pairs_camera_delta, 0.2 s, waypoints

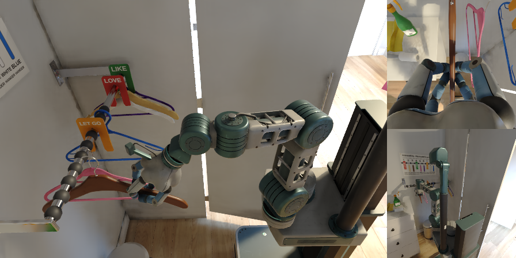R -146 172 696, -58 62 53, 59 -13 80, 15, tips 0 -15 156, 19 0 156, 0 19 156, -14 0 156. Base. Camera 1767, -8 -77 -64

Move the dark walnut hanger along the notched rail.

position x=-5 y=+1 z=+2 rotation rx=-0.2 ry=-0.5 rz=+0.1 grip=-15 thumb thumb_x=+1 thumb_y=+18 thumb_z=-10 index index_x=-30 index_y=+1 index_z=-20 middle middle_x=+3 middle_y=-30 middle_z=-20 ring ring_x=+28 ring_y=+1 ring_z=-19 | base forward=+0 left=+0 turn_left=+0.0
